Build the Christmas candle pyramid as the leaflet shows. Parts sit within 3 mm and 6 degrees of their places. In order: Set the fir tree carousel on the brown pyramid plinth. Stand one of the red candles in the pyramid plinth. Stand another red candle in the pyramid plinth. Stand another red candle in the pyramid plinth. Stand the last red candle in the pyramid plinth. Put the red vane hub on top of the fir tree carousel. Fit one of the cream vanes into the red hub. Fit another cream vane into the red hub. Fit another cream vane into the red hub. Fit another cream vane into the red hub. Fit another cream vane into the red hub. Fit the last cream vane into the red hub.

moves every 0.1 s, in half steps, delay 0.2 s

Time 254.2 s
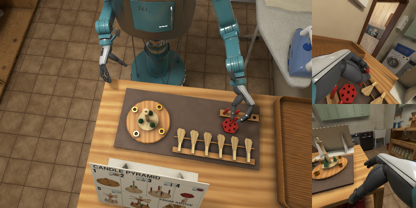C571 R445733374556566450436496423096t515488623i521606624m504606625e435719489 L574712307452542423415500553008t515465624i524442625m506441625e586720426

L393492459498534500500e493482444
L391492459500536500500
L391492459500536500500
L390492462500536500500
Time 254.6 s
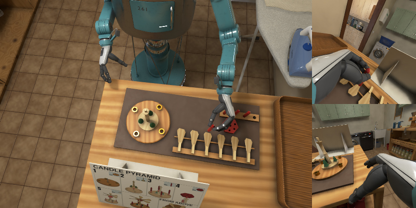C571 R445733374556566450436496423096t515488623i521606624m504606625e435720489 L549710299434542438431500573008t515465624i524442625m506441625e584716414

L387496466500536502500
L386500474500536502500
L386506483498536500500
L384512491498536500500
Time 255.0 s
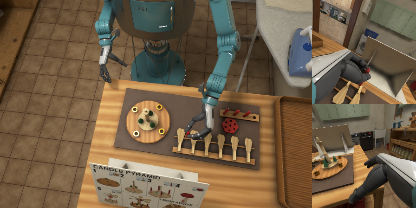C571 R445733374556566450436496423096t515488623i521606624m504606625e435720489 L525709293420542458453499588008t515465624i524442625m506441625e580711401

L384516502500536500500
L386520509500536500500
L387524517500536500500
L390526521500534500500
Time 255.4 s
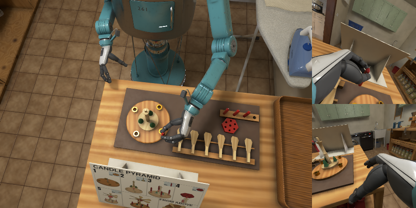C571 R445733374556566450436496423096t515488623i521606624m504606625e435720489 L499712293411542481479500598008t515465624i524442625m506441625e572705390

L396526520500532502500
L420530517500526500500
L447534511500516500500
L475534505500508500500t502488496i498507497m500505498
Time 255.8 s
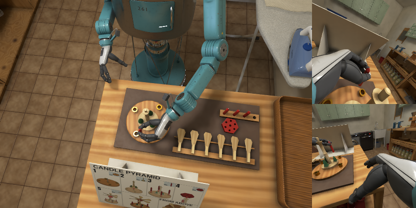C571 R445733374556566450436496423096t515488623i521606624m504606625e435720489 L476718298409541503503500600008t515465624i524442625m506441625e560701384

L490532502
L498520500
L500508500
hold
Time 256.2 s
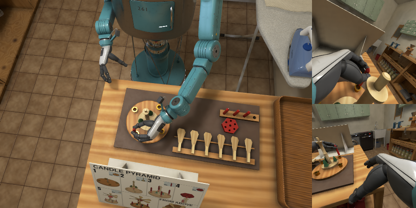C571 R445733374556566450436496423096t515488623i521606624m504606625e435720489 L471724299409542508509500600008t515465624i524443625m506441625e551701383

hold
hold
L498504500500500492500
L498510502499500486500
L498510502500500488500
